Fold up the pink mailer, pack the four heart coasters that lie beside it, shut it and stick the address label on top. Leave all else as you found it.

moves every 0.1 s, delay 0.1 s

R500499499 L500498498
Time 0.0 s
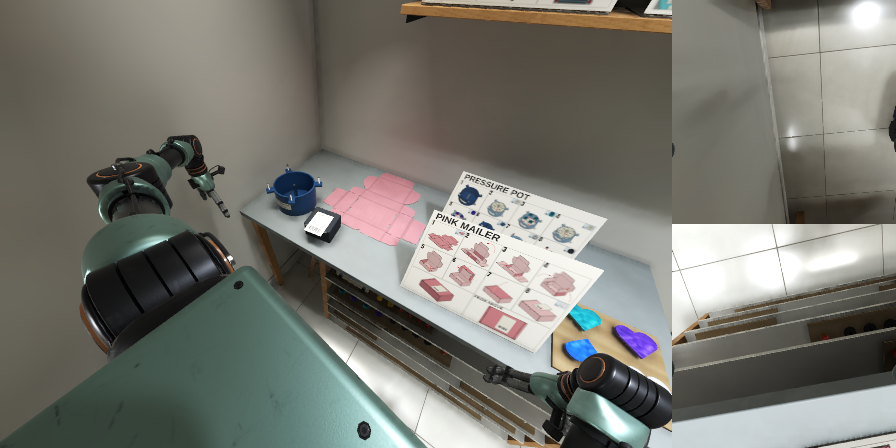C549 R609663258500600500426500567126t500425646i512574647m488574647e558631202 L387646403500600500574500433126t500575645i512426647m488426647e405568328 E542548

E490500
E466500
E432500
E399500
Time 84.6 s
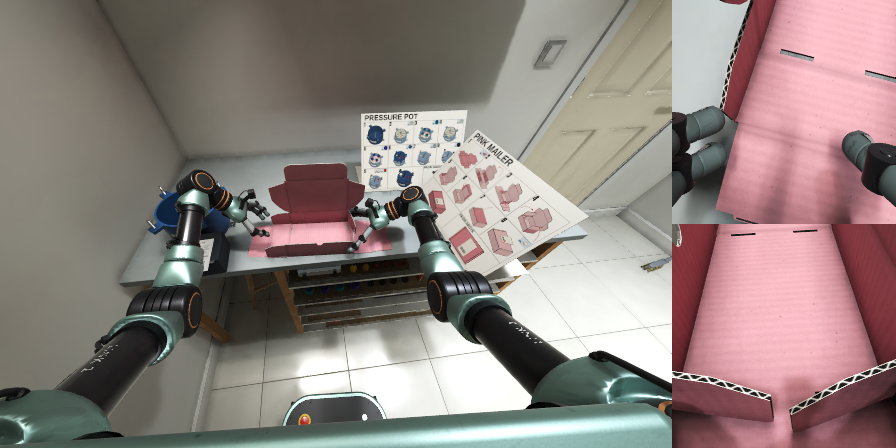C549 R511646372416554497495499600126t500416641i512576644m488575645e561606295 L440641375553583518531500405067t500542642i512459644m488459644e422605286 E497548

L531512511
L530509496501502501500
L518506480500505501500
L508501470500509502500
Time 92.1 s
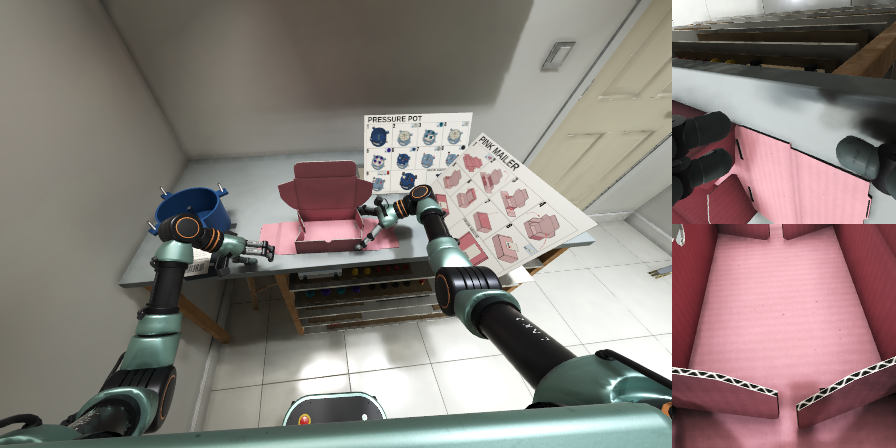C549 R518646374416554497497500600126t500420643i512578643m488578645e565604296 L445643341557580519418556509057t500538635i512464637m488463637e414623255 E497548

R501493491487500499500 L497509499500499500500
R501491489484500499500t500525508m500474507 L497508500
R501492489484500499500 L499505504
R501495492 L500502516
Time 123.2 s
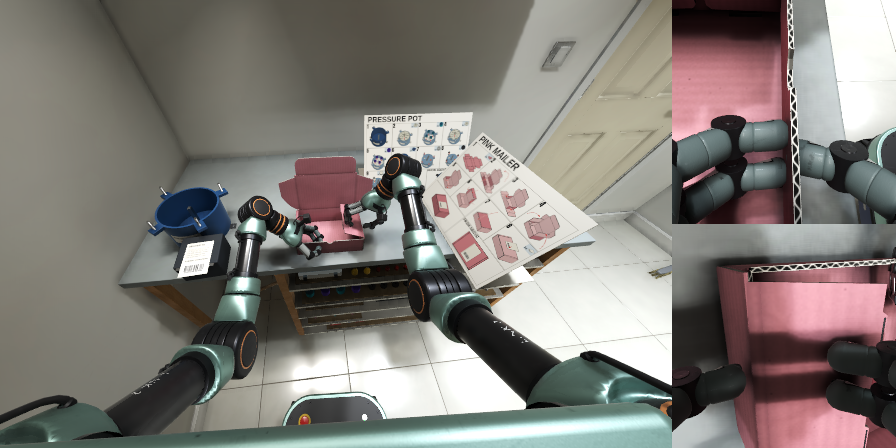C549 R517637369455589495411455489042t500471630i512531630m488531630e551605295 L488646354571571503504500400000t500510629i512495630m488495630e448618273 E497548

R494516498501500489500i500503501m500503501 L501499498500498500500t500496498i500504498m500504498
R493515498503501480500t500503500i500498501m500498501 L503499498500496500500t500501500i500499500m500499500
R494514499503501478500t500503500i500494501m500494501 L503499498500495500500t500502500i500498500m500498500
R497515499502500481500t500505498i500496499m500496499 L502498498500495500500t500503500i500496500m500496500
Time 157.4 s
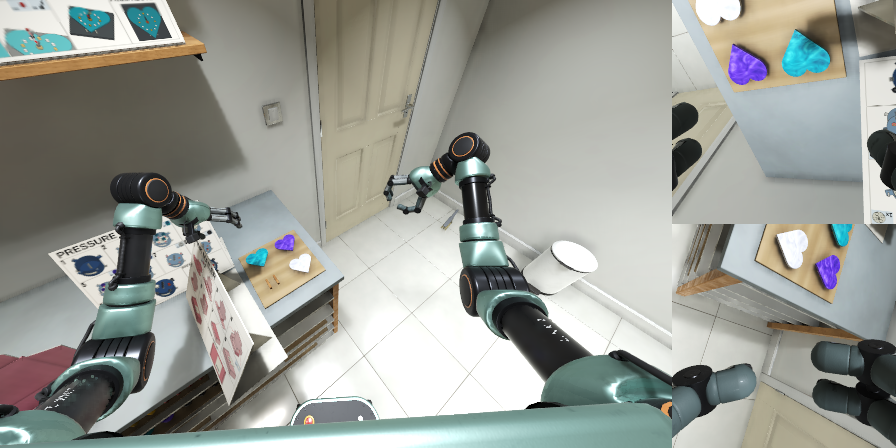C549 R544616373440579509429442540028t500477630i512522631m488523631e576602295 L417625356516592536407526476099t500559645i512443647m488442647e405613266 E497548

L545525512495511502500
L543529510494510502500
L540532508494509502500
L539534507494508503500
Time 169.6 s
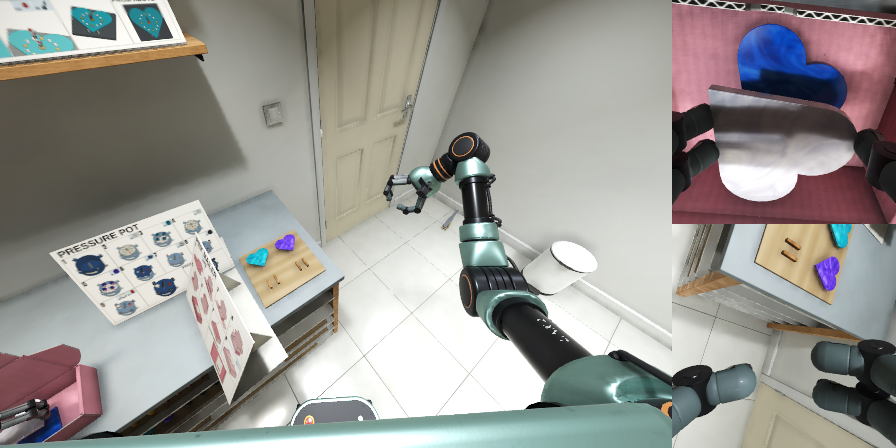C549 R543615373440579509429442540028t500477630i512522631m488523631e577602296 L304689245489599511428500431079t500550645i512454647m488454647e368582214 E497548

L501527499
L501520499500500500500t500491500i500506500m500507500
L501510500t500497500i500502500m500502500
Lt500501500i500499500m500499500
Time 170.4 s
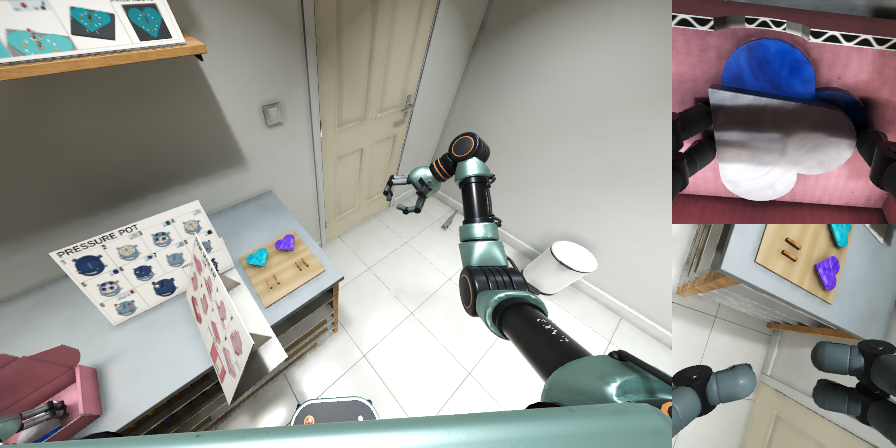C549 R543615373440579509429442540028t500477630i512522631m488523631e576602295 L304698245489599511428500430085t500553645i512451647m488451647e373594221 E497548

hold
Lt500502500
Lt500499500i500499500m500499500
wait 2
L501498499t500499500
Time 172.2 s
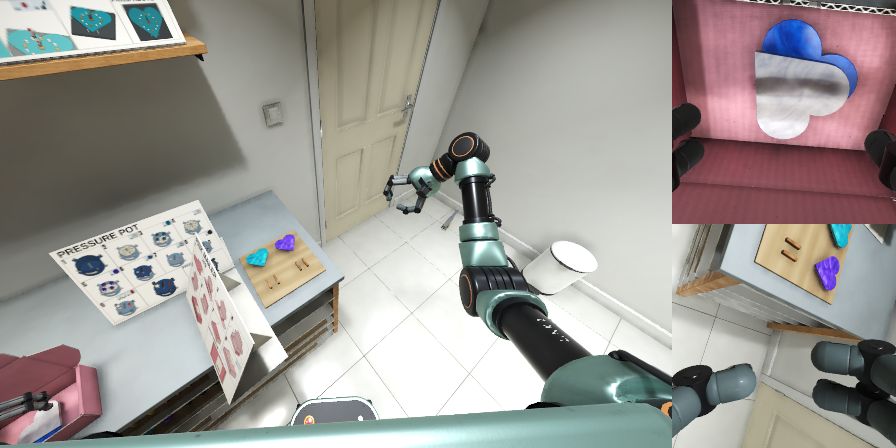C549 R543615373440579509429442540028t500477630i512522631m488523631e577602296 L308679250494599510426503432097t500558645i512443647m488443647e363565218 E497548

L540490537498507488500
L541488537498508488500
L539487535499507490500
L538485535500507490500
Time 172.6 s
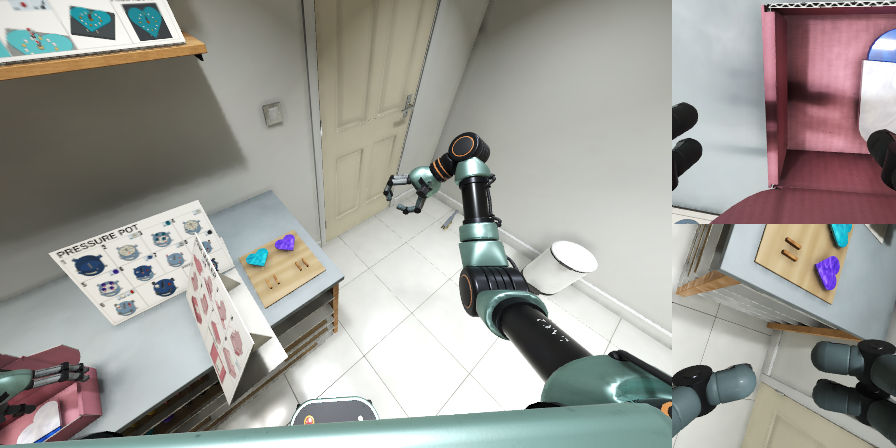C549 R543615373440579509429442540028t500477630i512522631m488523631e577602295 L326675267513599506421515441099t500559645i512442647m488443647e362563223 E497548

L537483535501507491500
L536480537502507492500
L534477536501507493500
L532474537502507494500
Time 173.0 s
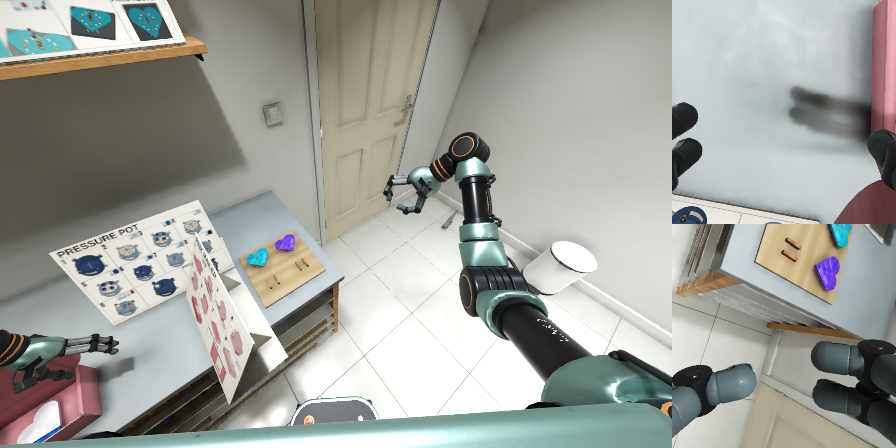C549 R543615373440579509429442540028t500477630i512522631m488523631e576602295 L341668283525597505417525449099t500559645i512442647m488443647e362566224 E497548

L530472537503506495500
L528469536503506495500
L527468536504506495500
L527467536505506496500
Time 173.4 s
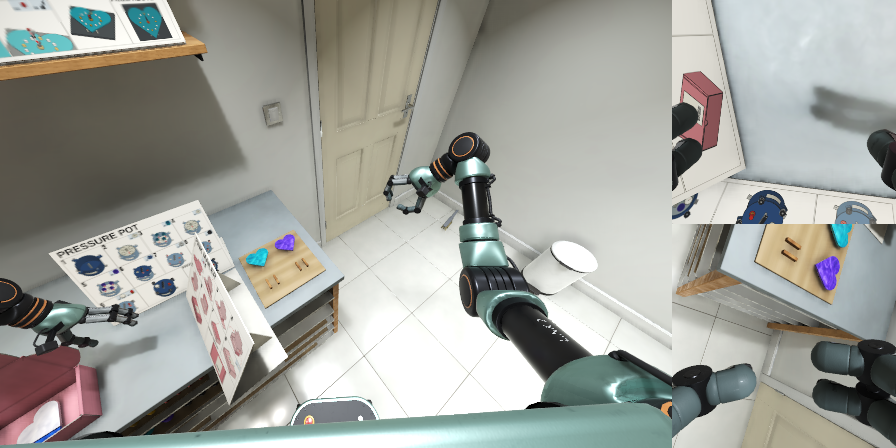C549 R543615373440579509429442540028t500477630i512522631m488523631e576602295 L352656298533594507415532458099t500559645i512442647m488443647e363571226 E497548

L526467534505506497500
L525468531505505498500
L522473526504505498500
L515482517503504499500
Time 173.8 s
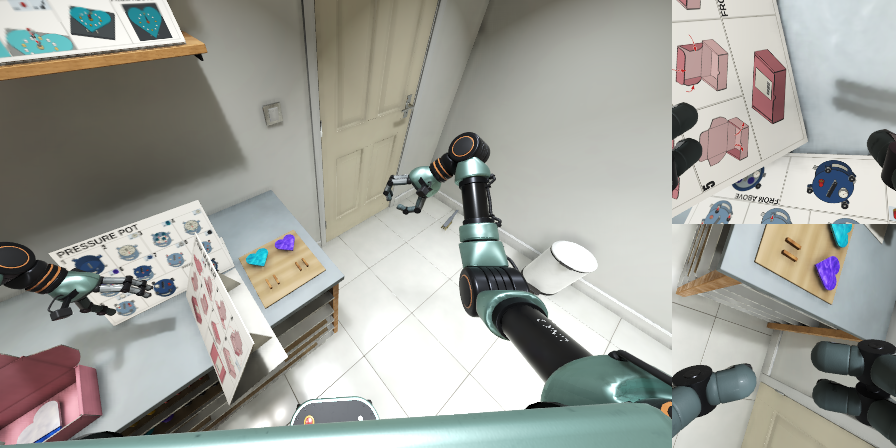C549 R543615373440579509429442540028t500477630i512522631m488523631e576603295 L362643312536593510413537467099t500559645i512442647m488443647e365577231 E497548

hold
hold
hold
hold
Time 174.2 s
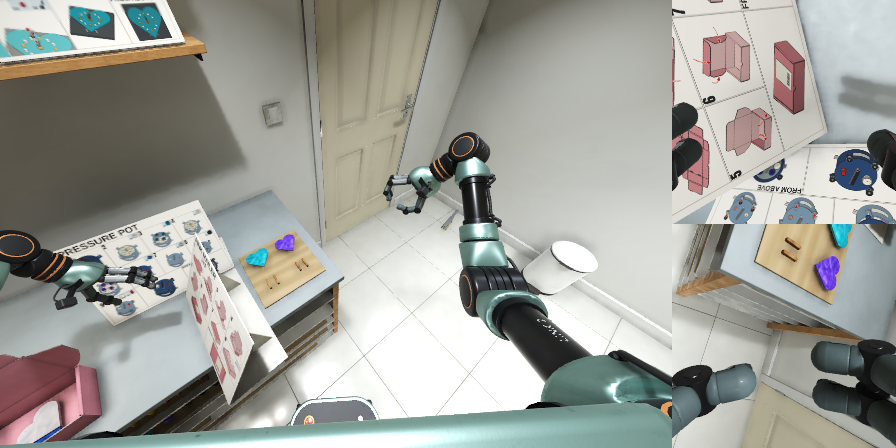C549 R543615373440579509429442540028t500477630i512522631m488523631e576603295 L364642314537592510413538469099t500559645i512442647m488443647e366579232 E497548

hold
hold
hold
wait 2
B505497504
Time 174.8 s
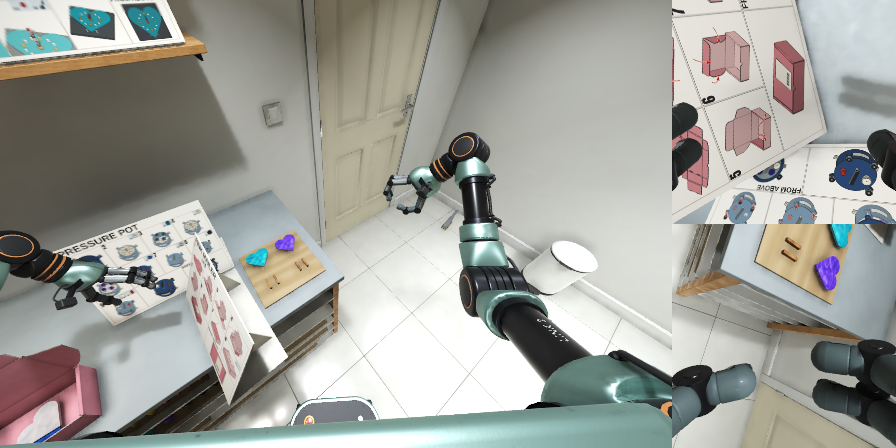C549 R543615373440579509429442540028t500477630i512522631m488523631e576603295 L363642314537592510413538469099t500559645i512442647m488443647e366579232 E497548

B517492514
B532486526
L503500503 B545481535
B550478538
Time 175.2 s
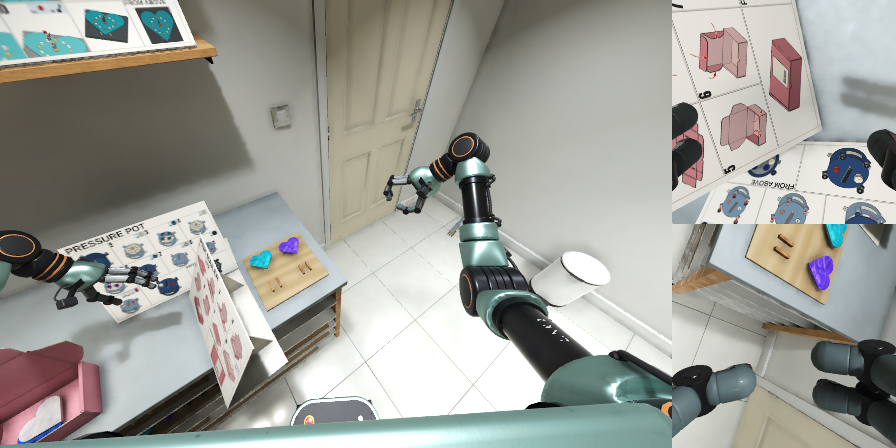C548 R544615374440579510429441540028t500477630i512522631m488523631e577603295 L364642315537592511413539469099t500559645i512442647m488443647e366580235 E497548

B547479536
B539482530
B525489520
hold
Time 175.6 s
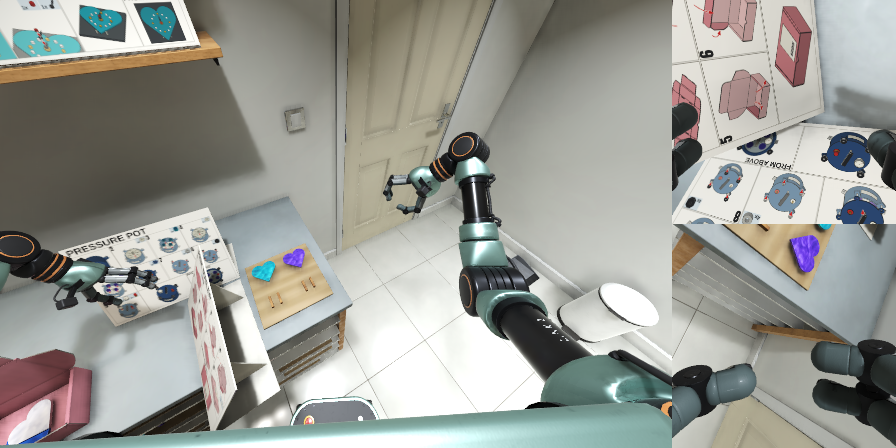C549 R543616372440579509430442540028t500477630i512522631m488523631e575602290 L363642313537593510413538469099t500559645i512442647m488443647e364579228 E497548

hold
hold
hold
hold
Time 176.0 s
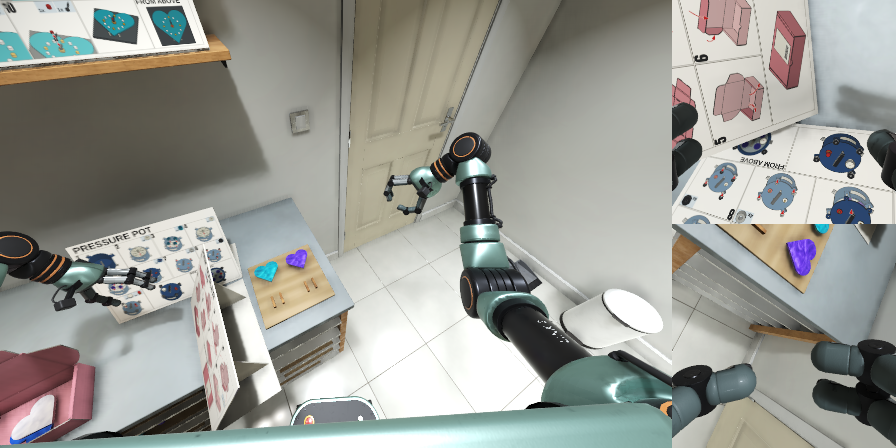C549 R544615373440579510429442540028t500477630i512522631m488523631e577603296 L364642314537592511413538469099t500559645i512442647m488443647e366578233 E497548

hold
hold
hold
hold
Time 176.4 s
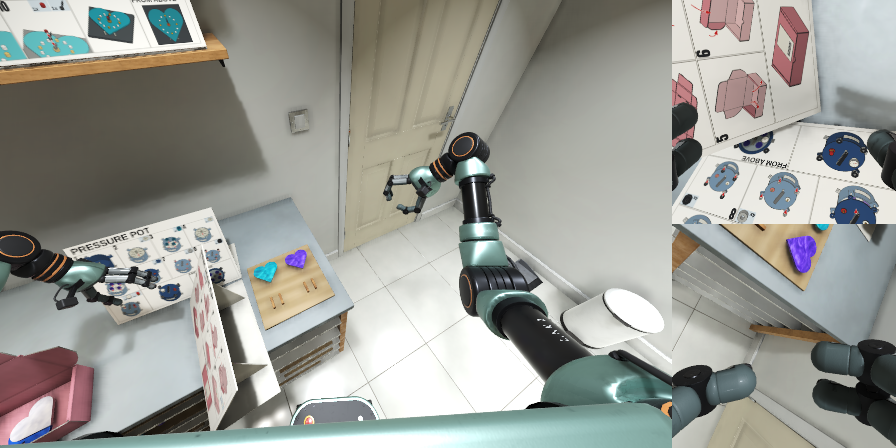C549 R543616373440579509429442540028t500477630i512522631m488523631e576602294 L364642314537592510413538469099t500559645i512442647m488443647e365579231 E497548

hold
L510493507502501499500
L520487520503502499500
L528483530504504499500
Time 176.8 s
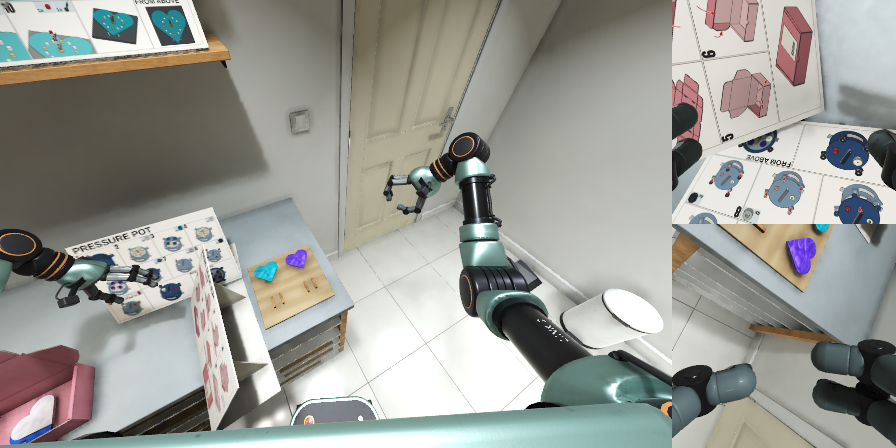C549 R543615373440579509429442540028t500477630i512522631m488523631e577603296 L367640318538592512413540471099t500559645i512442647m488443647e367582234 E497548

L532483534505505499500
L533484536506505500500
L533486537507505501500
L533491537506504502500
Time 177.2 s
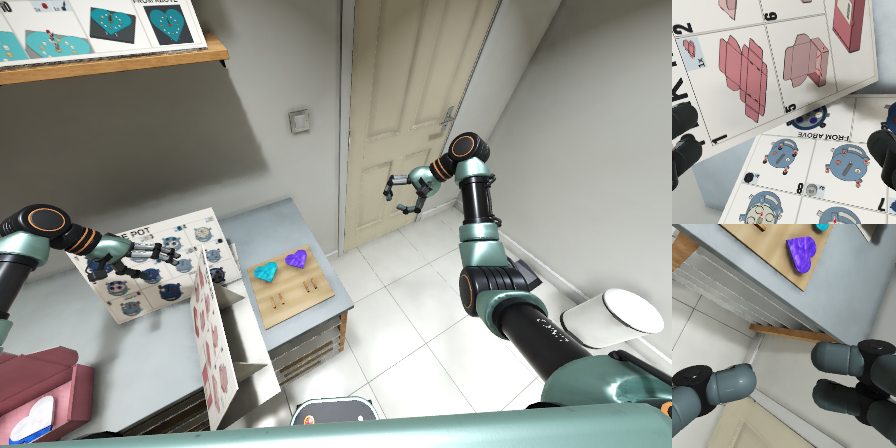C549 R543615373440579509429442540028t500477630i512522631m488523631e576603295 L380634333539591516411542481099t500559645i512442647m488443647e375594246 E497548

L535496538506505502500
R501499499 L536502538506505503500
L537507537505505504500
L538512533504504505500
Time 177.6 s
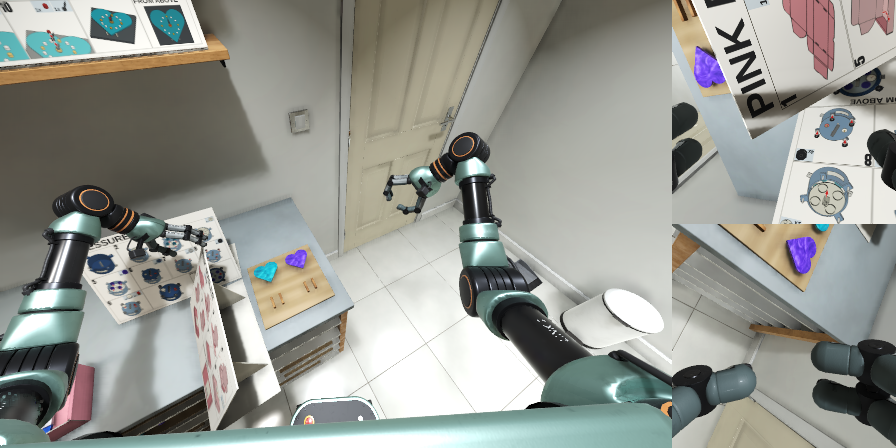C549 R543615373440579509429442540028t500477630i512522631m488523631e576603295 L394634349537591520409539490099t500559645i512442647m488443647e389603262 E497548

L539516531504504506500
L538521526503504506500
L538524523502505506500
L539527520501505507500
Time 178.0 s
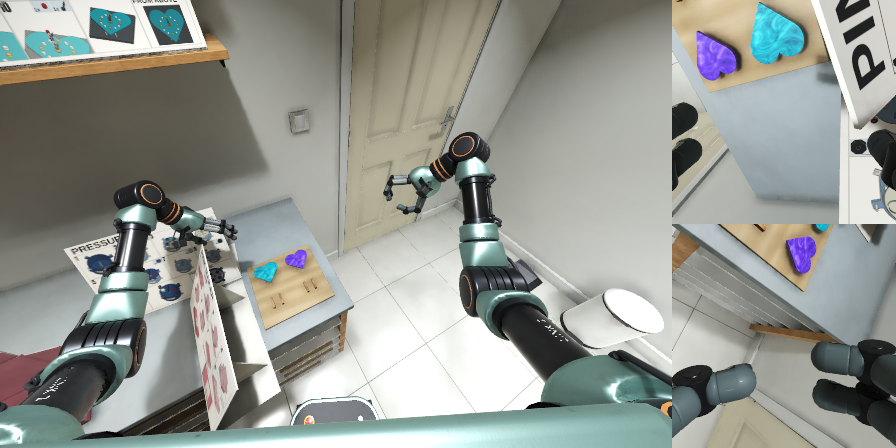C549 R543615373440579509429442540028t500477630i512522631m488523631e576603295 L407642360532592522406533496099t500559645i512442647m488443647e401608270 E497548

L539528517501504507500
L540531514501504507500
L539532511501504508500
L538532508500504508500
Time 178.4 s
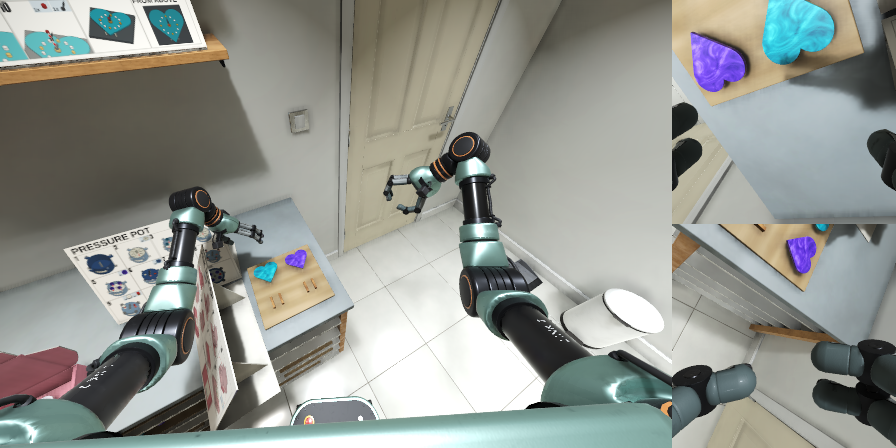C549 R543615373440579509429442540028t500477630i512522631m488523631e576603295 L423654367524595521403524503099t500559645i512442647m488443647e418612276 E497548

L539532506500504508500
L540532505501504508500
L541531503501504508500
L542532502501504508500
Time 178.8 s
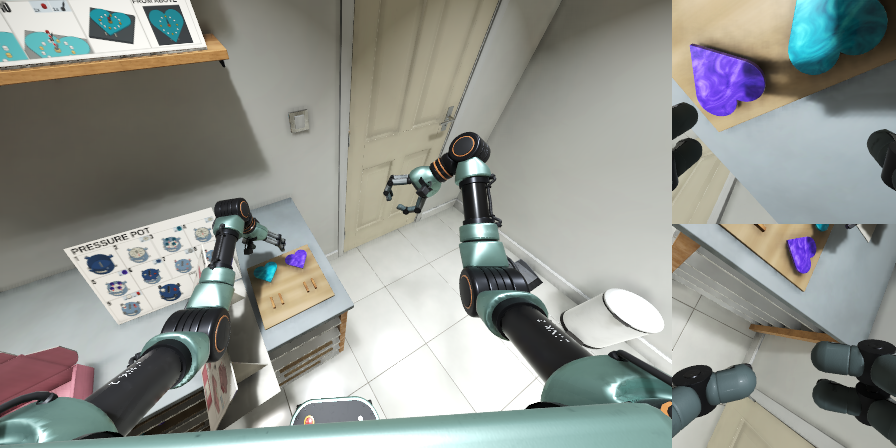C549 R543615373440579509429442540028t500477630i512522631m488523631e576603295 L439668370514597520401512509099t500559645i512442647m488443647e434614278 E497548

L542530502502504508500
L537524502502503507500
L530518501502501505500
L518510500502501503500
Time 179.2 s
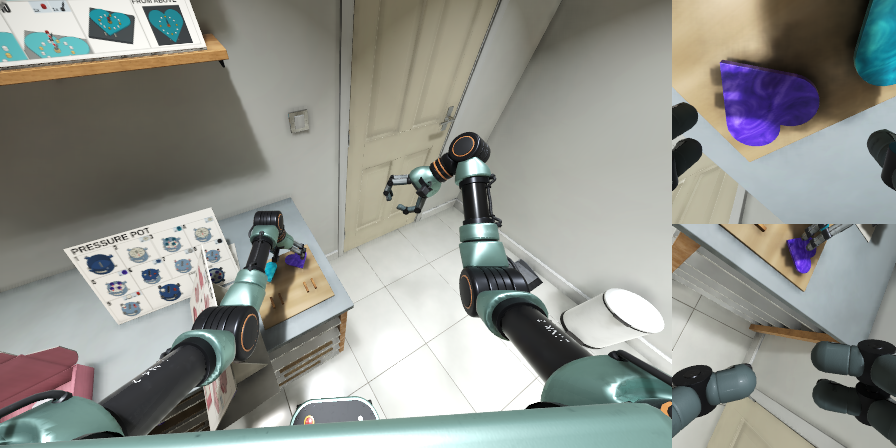C549 R543615373440579509429442540028t500477630i512522631m488523631e576603295 L457681372504598521401501514099t500559645i512442647m488443647e450613280 E497548

hold
hold
hold
hold
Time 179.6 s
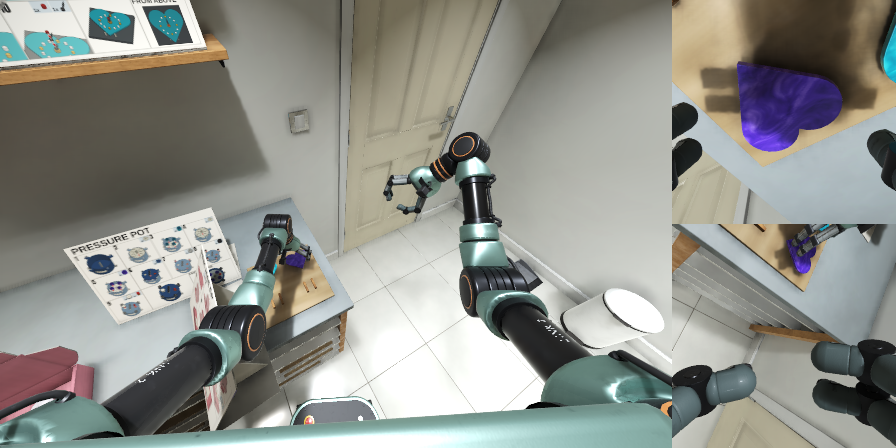C549 R543615373440579509429442540028t500477630i512522631m488523631e576603295 L459682372503597522401500515099t500559645i512442647m488443647e452613279 E497548

hold
L499499499
L498498500
hold
L498499499
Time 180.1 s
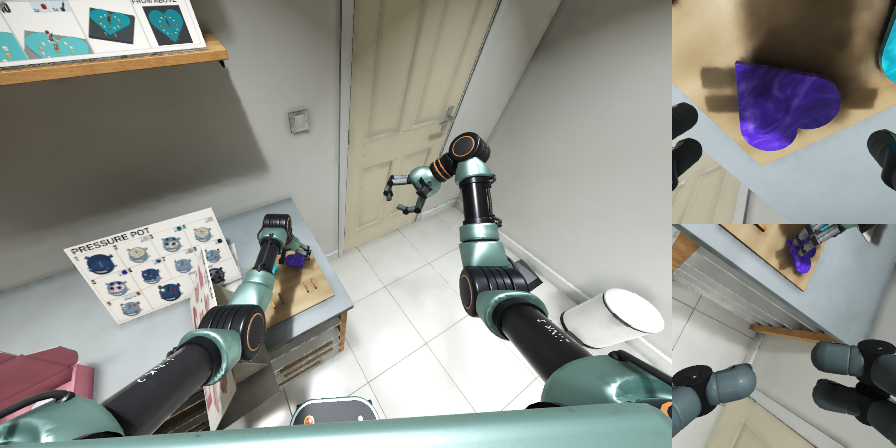C549 R543615373440579509429442540028t500477630i512522631m488523631e576603295 L458682372503597522401500515099t500559645i512442647m488443647e451613280 E497548

hold
hold
L498513501500499500500
L497528503
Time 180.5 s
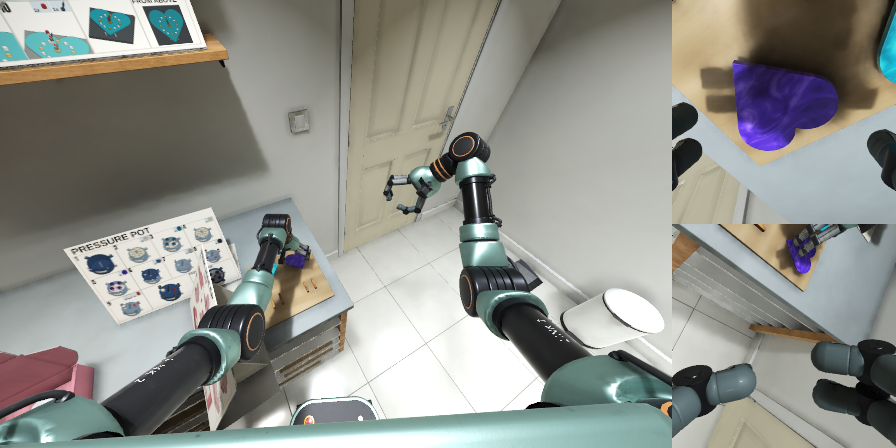C549 R543615373440579509429442540028t500477630i512522631m488523631e576603295 L458682372503597522401500515099t500559645i512442647m488443647e451613280 E497548

L497533503
L498527502
L498515499
L499504498
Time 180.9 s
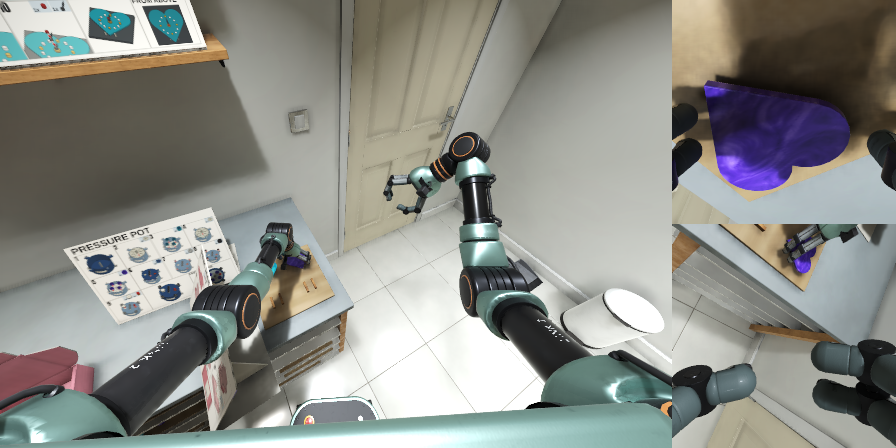C549 R543615373440579509429442540028t500477630i512522631m488523631e576603295 L457695374503598522401500514099t500559645i512442647m488443647e449606287 E497548

hold
Lt500494500i500504500m500503500
Lt500487500i500512500m500511500
Lm500511500
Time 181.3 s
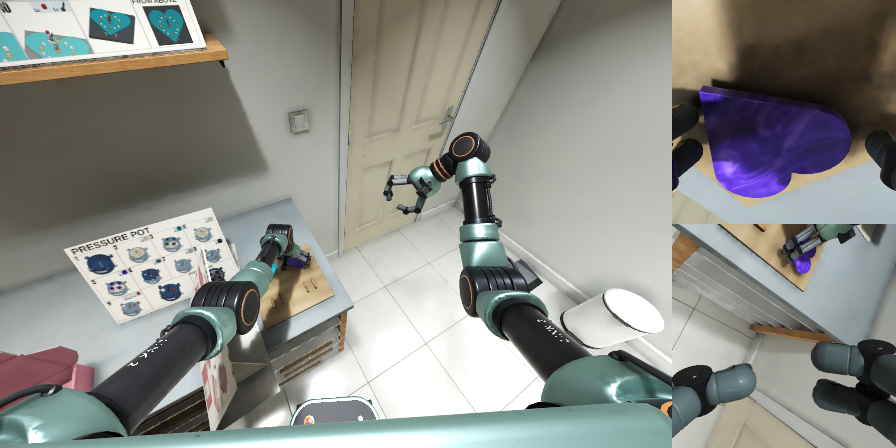C549 R543615373440579509429442540028t500477630i512522631m488523631e576603295 L457696374503597522401500514094t500555645i512445647m488444647e449605288 E497548

Li500512497m500511498
Lt500506500i500501499m500501499
Lt500500501i500501501m500501501
Lt500492500i500503501m500503501
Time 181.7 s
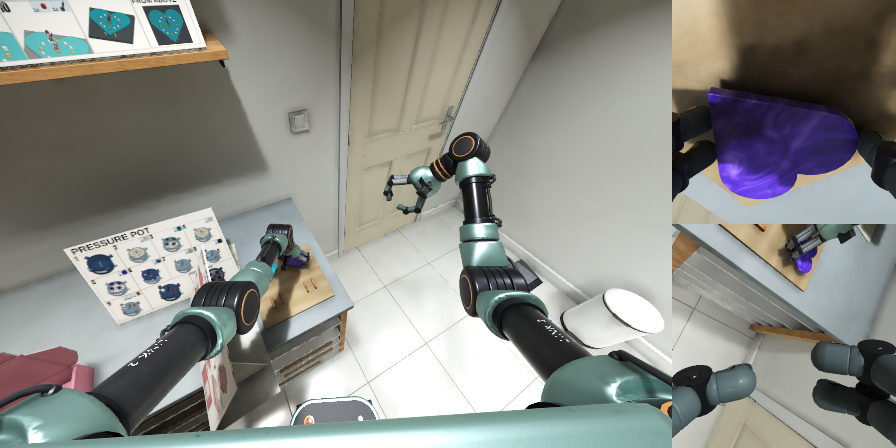C549 R543615373440579509429442540028t500477630i512522631m488523631e576603295 L457696374503597522401500514083t500553646i512453645m488452646e449605288 E497548

Lt500486499i500512500m500512500
hold
Lt500489500i500512500m500512500
hold
Li500510500m500510500
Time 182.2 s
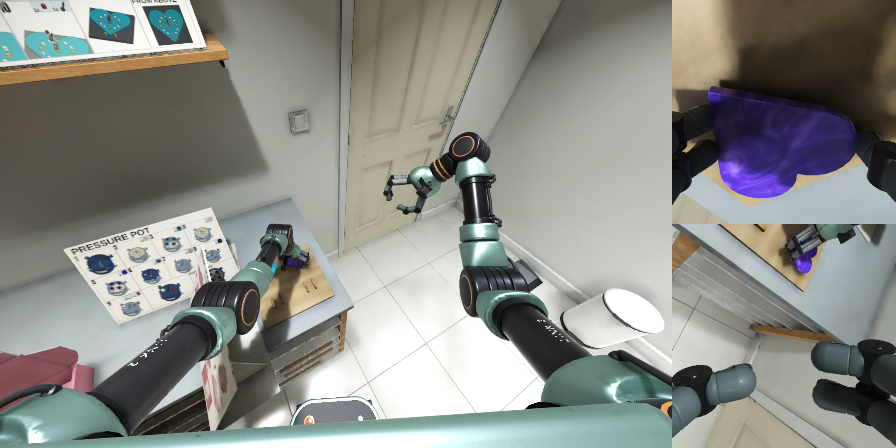C549 R543615373440579509429442540028t500477630i512522631m488523631e576603295 L457696374503597522401500514079t500551645i512455646m488454647e449605288 E497548

Lt500487500
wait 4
L499498497
L499498496
hold
L500498497
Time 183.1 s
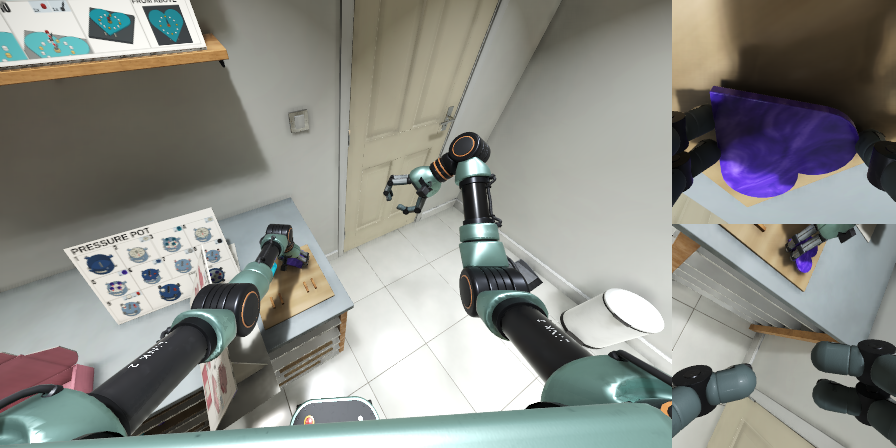C549 R543615373440579509429442540028t500477630i512522631m488523631e576603295 L457696373503597522401500514079t500551645i512455647m488454647e449606287 E497548

hold
hold
L498483498
L494467498499499499500
L481459497497495497500
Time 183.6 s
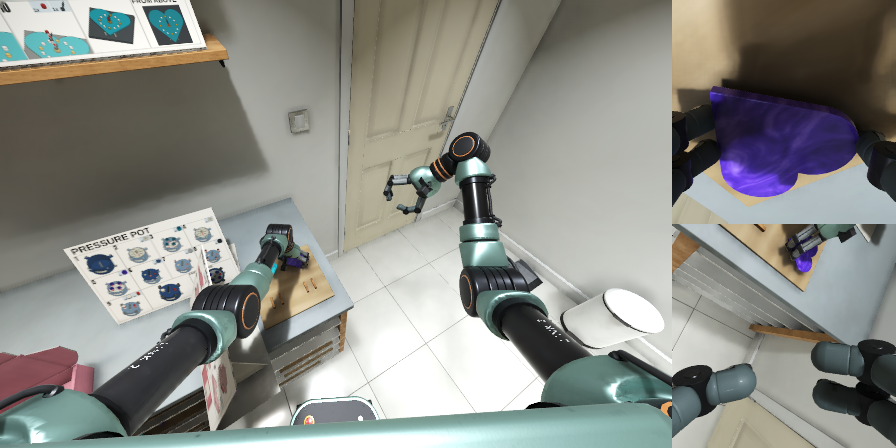C549 R543615373440579509429442540028t500477630i512522631m488523631e576603294 L457694373503597522401500514079t500551646i512455647m488454647e449607286 E497548

L468461497495492496500
L458461499494490495500
L457462501495489495500
L458462502497490495500
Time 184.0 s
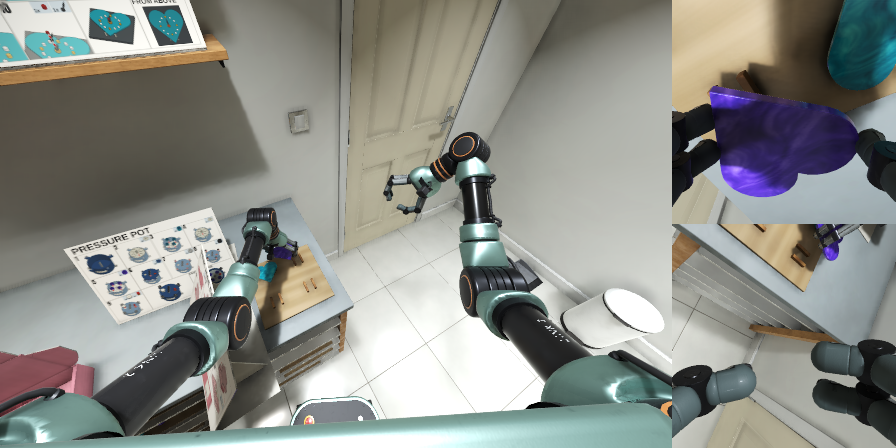C549 R543615373440579509429442540028t500477630i512522631m488523631e576603295 L443676373507598516400506502079t500551646i512455647m488454647e440610284 E497548

L458462501499490495500
L459462500500491494500
L459463499501491494500
L458463498502491495500
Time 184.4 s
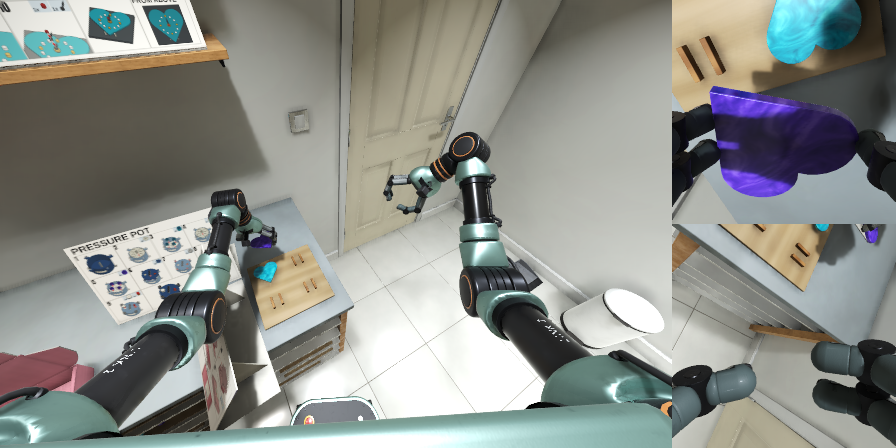C549 R543615373440579509429442540028t500477630i512522631m488523631e576603295 L429662374511598516401513489079t500551646i512455647m488454647e431608285 E497548

L456464495503491495500
L456467492503492495500
L454468489503492496500
L455472485503492496500
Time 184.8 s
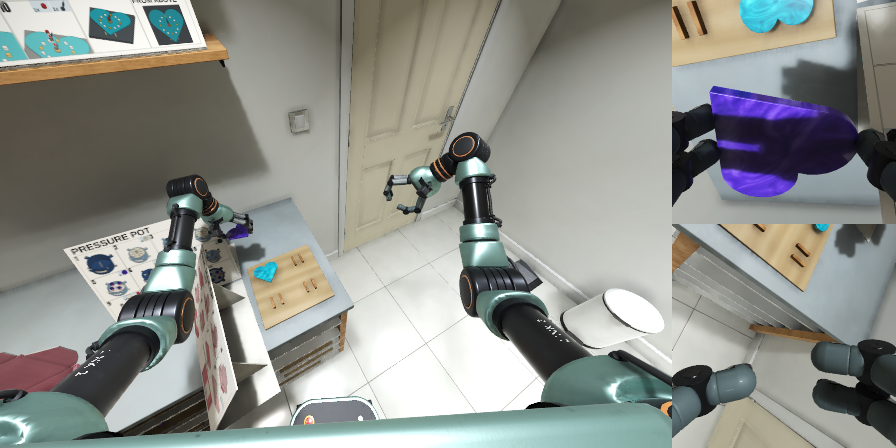C549 R543615373440579509429442540028t500477630i512522631m488523631e576603295 L409646372517596522405522477079t500551646i512455647m488454647e413605281 E497548

L454476481503492495500
L454481475502492495500
L455485471501492496500
L457491466499493496500
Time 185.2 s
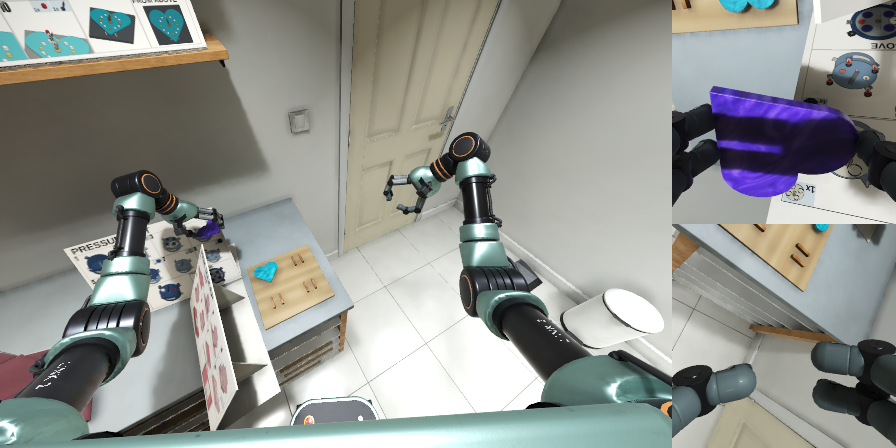C549 R543615373440579509429442540028t500477630i512522631m488523631e576603295 L392638366520594527409528468079t500551646i512455647m488454647e400603275 E497548

L459496463498493496500
L462501459496493496500
L465505457495494497500
L470508456495495497500
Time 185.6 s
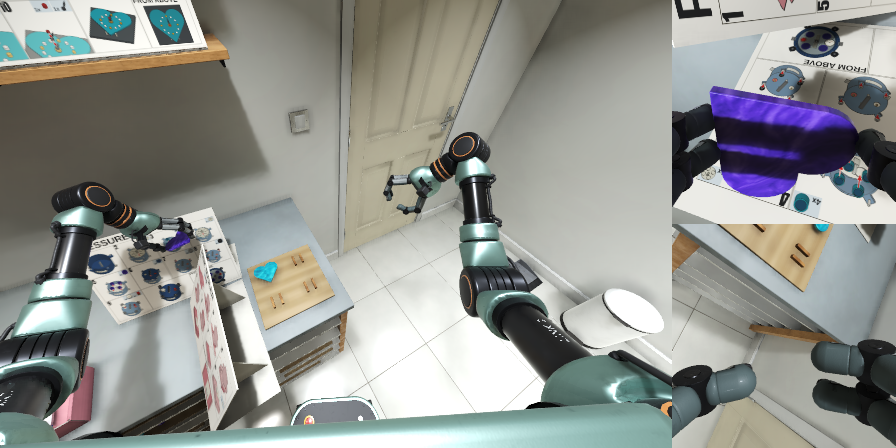C549 R543615373440579509429442540028t500477630i512522631m488523631e576603295 L375636351522594526415532458079t500551646i512455647m488454647e385599261 E497548

L472511454493495497500
L475512454492495497500
L477513452491494497500
L479515451491494497500
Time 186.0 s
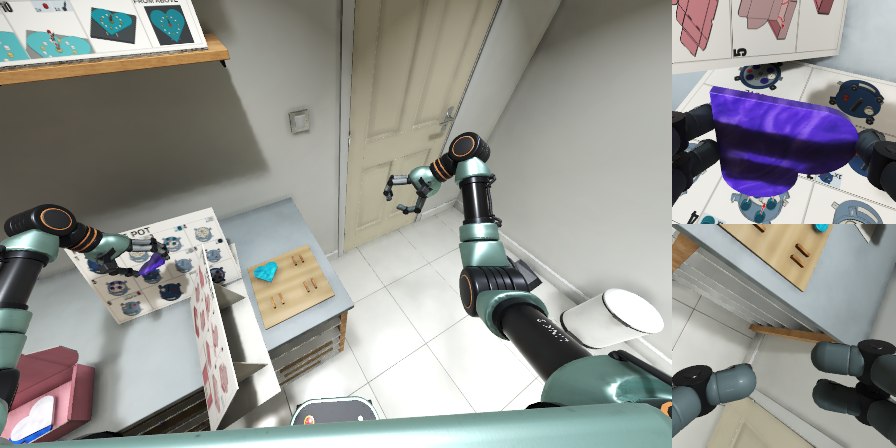C549 R543615373440579509429442540028t500477630i512522631m488523631e576603295 L363641333524595519420531449079t500551646i512455647m488454647e375593246 E497548

L480515450491495497500
L481516450490494497500
L482515451490494498500
L482516451490494499500
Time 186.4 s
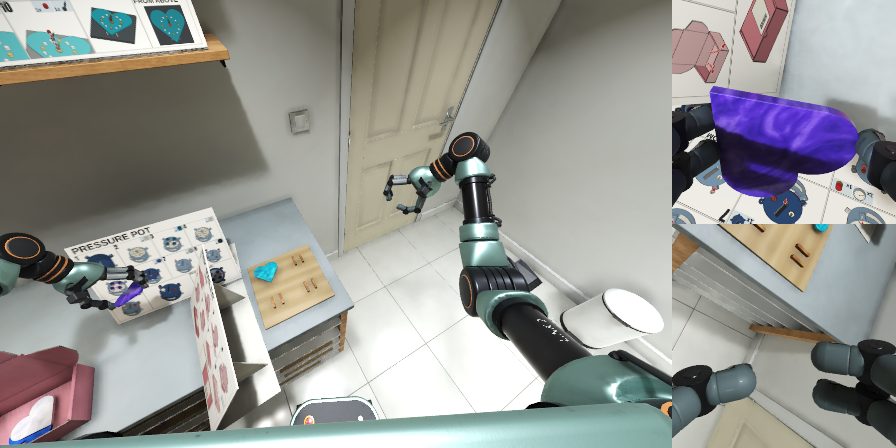C549 R543615373440579509429442540028t500477630i512522631m488523631e577602295 L354649311528596507427526437079t500551646i512455647m488454647e366581232 E497548

L482516451490493499500
L482517451490492499500
L481517451490492500500
L479518451491492502500
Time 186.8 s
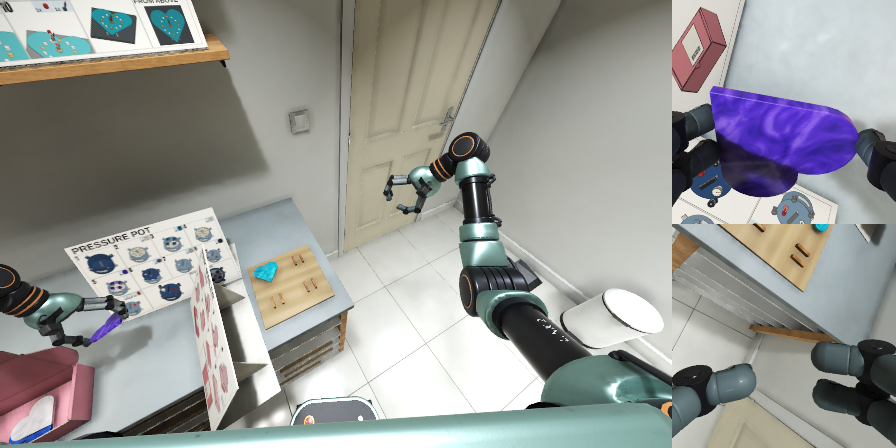C549 R543615373440579509429442540028t500477630i512522631m488523631e576602295 L347655293529596498433519428079t500551646i512455647m488454647e364573227 E497548

L478518452493492504500
L476519454495492505500
L474519457496492507500
L471519460498493509500
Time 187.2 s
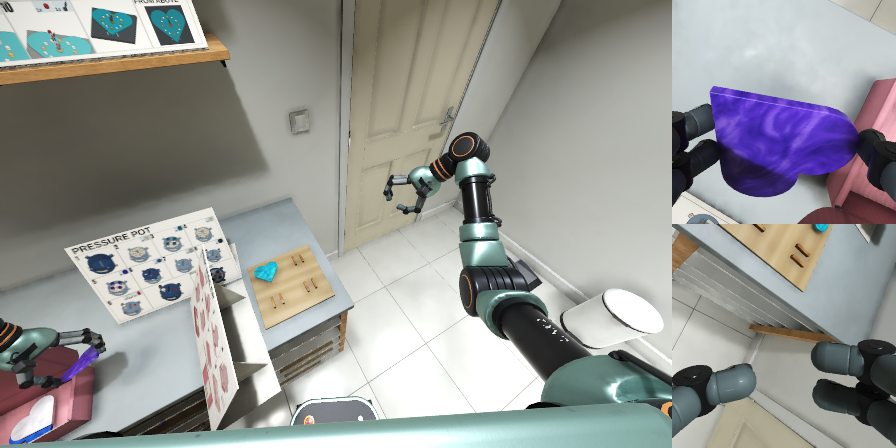C549 R543615373440579509429442540028t500477630i512522631m488523631e577602295 L337664274526596491441508419079t500551646i512455647m488454647e362564225 E497548

L467518461500493511500
L464517464503493512500
L462516468505494514500
L459514472507494517500
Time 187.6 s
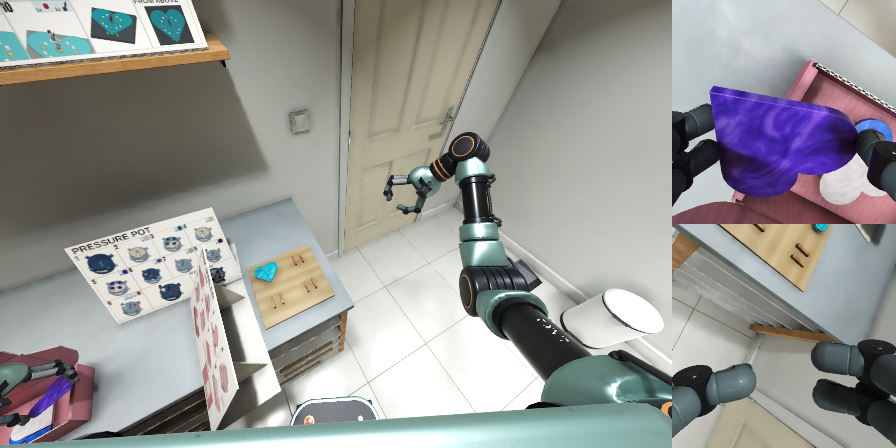C549 R543615373440579509429442540028t500477630i512522631m488523631e576602295 L323673259513599493450501414079t500551646i512455647m488454647e362562224 E497548

L457513474508495519500
L460509479509496518500
L468506485509497516500
L481502492506498510500
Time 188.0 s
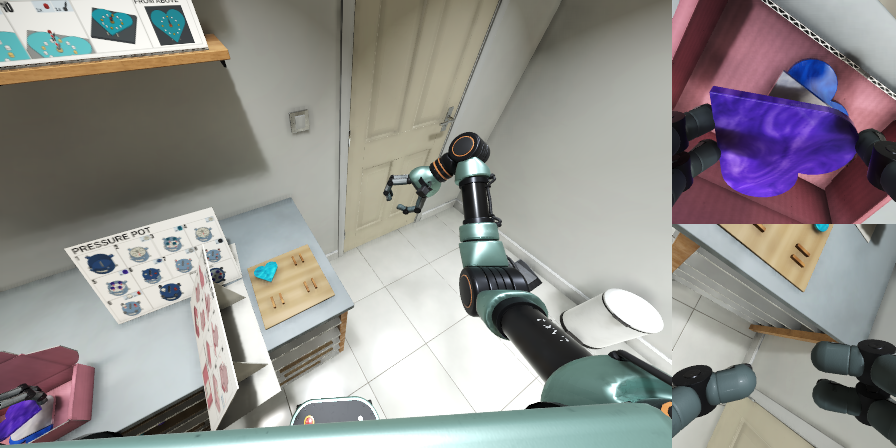C549 R543615373440579509429442540028t500477630i512522631m488523631e577602296 L303679248486599506457500410079t500551646i512455647m488454647e363567217 E497548

L494500496
hold
L502498499500500501500
hold
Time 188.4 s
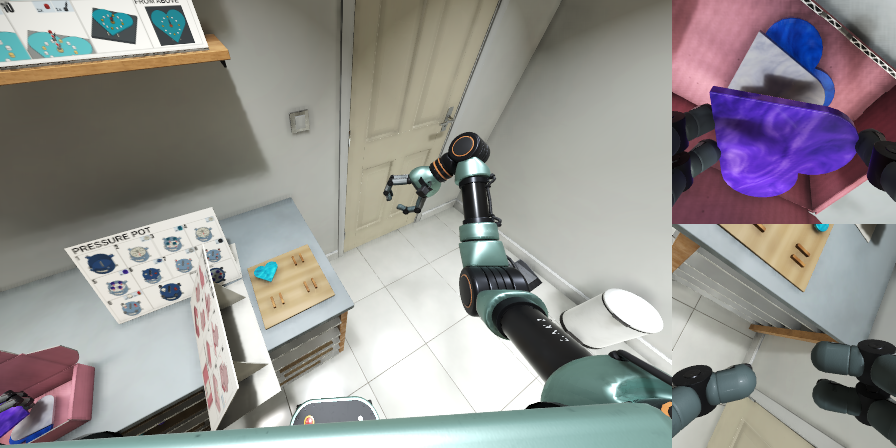C549 R543615373440579509429442540028t500477630i512522631m488523631e577602296 L299680247480598510458500409079t500551646i512455647m488454647e364568216 E497548

hold
L498505498500499500500
L495513498
L497521498
